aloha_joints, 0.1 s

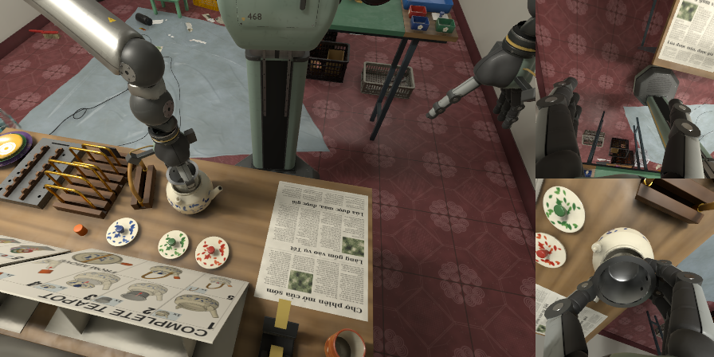R joints 116 41 -126 118 -66 11 -52, 455 -221 922, -4 0 -100, -82 -57 3, 65, tips 0 -44 144, 23 33 146, 0 39 146, -23 30 147. L joints 0 128 5 124 -69 33 -138, 384 426 1091, 0 0 -100, 0 -100 0, 126, tips 0 76 145, 23 -74 147, 0 -74 147, -23 -74 147. Torso joints 727. Base. Camera 867 15 1506, -57 -3 -82, -5 100 0
[-0.007, 2.230, 0.080, 2.161, -1.213, 0.571, -2.415, 1.00, 0.000, 0.076, 0.145, 0.023, -0.074, 0.147, 0.000, -0.074, 0.147, -0.023, -0.074, 0.147, 2.019, 0.724, -2.197, 2.064, -1.147, 0.183, -0.911, 0.52, 0.000, -0.044, 0.144, 0.023, 0.033, 0.146, 0.000, 0.039, 0.146, -0.023, 0.030, 0.147, 0.727, 0.000, 0.000, 0.000]

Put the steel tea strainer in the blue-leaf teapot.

[-0.007, 2.230, 0.080, 2.161, -1.213, 0.571, -2.415, 1.00, 0.000, 0.076, 0.145, 0.023, -0.074, 0.147, 0.000, -0.074, 0.147, -0.023, -0.074, 0.147, 1.998, 0.720, -2.202, 2.059, -1.135, 0.163, -0.912, 0.40, 0.000, -0.035, 0.144, 0.023, 0.027, 0.145, 0.000, 0.032, 0.146, -0.023, 0.023, 0.145, 0.727, 0.000, 0.000, 0.000]
